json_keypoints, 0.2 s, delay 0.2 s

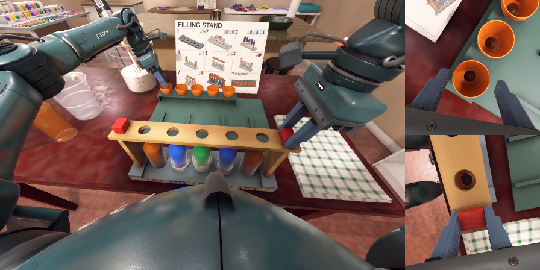R 301 -155 183, 1 15 -99, 100 1 1, 32. L 643 222 105, 12 -33 -94, -94 -34 0, 64. Base. Head 5 50. Camera 104 8 395, 65 6 -76, 9 -100 0
{"right": {"points": [299.0, -173.2, 301.8, 274.7, -155.4, 182.8, 326.5, -155.0, 183.6]}, "left": {"points": [628.6, 261.1, 217.7, 603.9, 207.3, 105.2, 682.6, 235.8, 105.4]}, "base": [0.0, 0.0, 0.000], "head": [0.087, 0.868]}

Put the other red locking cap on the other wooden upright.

{"right": {"points": [301.4, -173.7, 303.0, 280.8, -156.8, 184.1, 322.4, -156.3, 184.3]}, "left": {"points": [630.2, 260.3, 217.1, 605.3, 206.6, 104.6, 684.0, 235.2, 104.7]}, "base": [0.1, 0.1, 0.000]}
